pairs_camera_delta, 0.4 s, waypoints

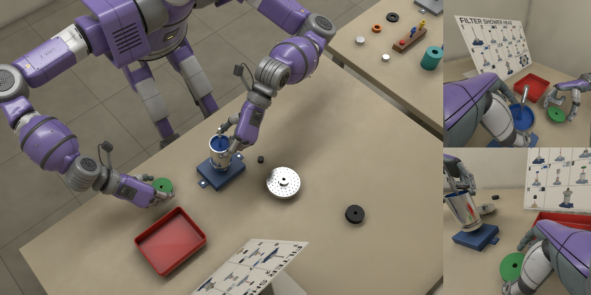R -166 107 1254, 44 -1 90, 76 54 -36, 43, tips 15 7 124, 15 86 126, 6 43 73, -10 41 65. L 0 -9 1197, -63 46 63, -8 -84 54, 36, tips 14 -11 124, 15 -80 125, 6 -44 69, -10 -40 61. Base. Camera 1142, -2 -54 -84

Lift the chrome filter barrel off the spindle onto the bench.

R: position x=+14 y=-20 z=-30 rotation rx=-0.1 ry=-0.7 rz=-1.3 grip=-6 thumb thumb_x=+0 thumb_y=+6 thumb_z=+0 index index_x=+0 index_y=-5 index_z=+0 middle middle_x=+0 middle_y=+0 middle_z=+0 ring ring_x=+0 ring_y=+0 ring_z=+0 | L: position x=-1 y=-40 z=-62 rotation rx=+0.0 ry=+0.1 rz=+0.0 grip=-15 thumb thumb_x=+1 thumb_y=-5 thumb_z=+0 index index_x=+0 index_y=+6 index_z=+0 middle middle_x=+0 middle_y=-1 middle_z=-2 ring ring_x=+0 ring_y=-1 ring_z=-2
